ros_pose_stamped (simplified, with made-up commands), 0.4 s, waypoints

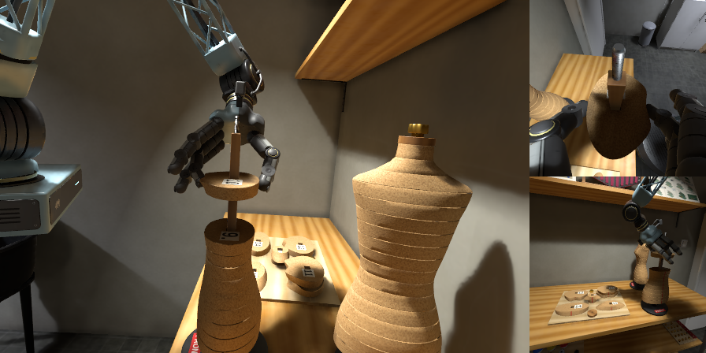R 482 -248 352, -26 -66 -70, -93 36 1, 89, tips 0 -58 176, 30 94 176, 0 53 178, -30 95 176. Camera 329 -734 449, 40 90 -17, 92 -40 7
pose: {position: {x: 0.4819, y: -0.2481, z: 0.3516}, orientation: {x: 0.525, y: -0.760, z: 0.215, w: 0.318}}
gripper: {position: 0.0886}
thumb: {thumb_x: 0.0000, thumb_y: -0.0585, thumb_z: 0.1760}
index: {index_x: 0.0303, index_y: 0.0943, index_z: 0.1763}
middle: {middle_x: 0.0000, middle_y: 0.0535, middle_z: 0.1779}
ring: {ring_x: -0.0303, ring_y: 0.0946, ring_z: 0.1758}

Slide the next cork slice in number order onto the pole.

pose: {position: {x: 0.4811, y: -0.2472, z: 0.2829}, orientation: {x: 0.526, y: -0.760, z: 0.215, w: 0.316}}
gripper: {position: 0.0739}
thumb: {thumb_x: 0.0000, thumb_y: -0.0355, thumb_z: 0.1740}
index: {index_x: 0.0303, index_y: 0.0944, index_z: 0.1762}
middle: {middle_x: 0.0000, middle_y: 0.0184, middle_z: 0.1719}
ring: {ring_x: -0.0303, ring_y: 0.0945, ring_z: 0.1758}
